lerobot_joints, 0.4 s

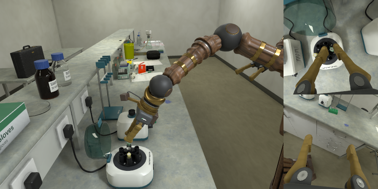R joints 133 47 43 146 11 24 96, 375 -50 189, 46 74 -49, 85 -52 2, 100. L joints 120 15 -63 82 -99 40 -53, 454 695 139, 36 38 -85, 72 -69 0, 16. Torso joints 430. Camera 2 1026 533, 69 -61 -40, -68 -74 -5
{"right_j1.pos": 132.6, "right_j2.pos": 47.0, "right_j3.pos": 42.9, "right_j4.pos": 145.7, "right_j5.pos": 11.4, "right_j6.pos": 24.1, "right_j7.pos": 96.3, "right_grip.pos": 100, "left_j1.pos": 120.2, "left_j2.pos": 15.1, "left_j3.pos": -62.6, "left_j4.pos": 82.2, "left_j5.pos": -99.1, "left_j6.pos": 39.9, "left_j7.pos": -52.9, "left_grip.pos": 16, "t1.pos": 429.7}

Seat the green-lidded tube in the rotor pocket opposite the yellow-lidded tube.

{"right_j1.pos": 132.6, "right_j2.pos": 47.0, "right_j3.pos": 42.9, "right_j4.pos": 145.7, "right_j5.pos": 11.4, "right_j6.pos": 24.1, "right_j7.pos": 96.3, "right_grip.pos": 100, "left_j1.pos": 129.7, "left_j2.pos": 6.7, "left_j3.pos": -66.5, "left_j4.pos": 96.5, "left_j5.pos": -100.3, "left_j6.pos": 41.6, "left_j7.pos": -57.8, "left_grip.pos": 55, "t1.pos": 429.7}
